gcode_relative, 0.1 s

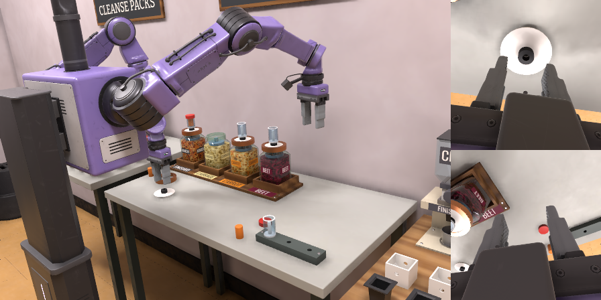R 616 -360 263, 0 0 -100, -28 -96 0, 51. L 353 130 53, 0 0 -100, 0 -100 0, 46. Base. Camera -442 -1056 593, 66 69 -30, 70 -71 -9

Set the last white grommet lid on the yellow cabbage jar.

T2 G91 G1 X0.1 Y0.2 Z-11.1
